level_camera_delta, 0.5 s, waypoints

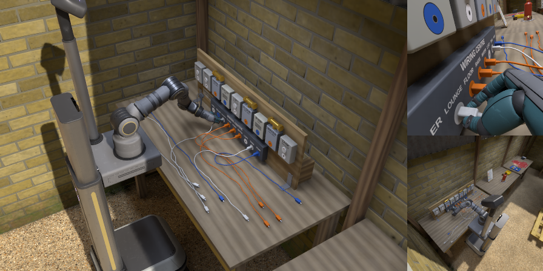R 79 1256 1681, 74 57 37, 45 0 -89, 1, tips 8 29 103, 13 49 105, 5 38 53. Base. Camera 1318, -1 63 78, 100 1 0

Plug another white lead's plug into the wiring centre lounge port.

R498500499500499500503t500498500i500503500m500500500 B500500500
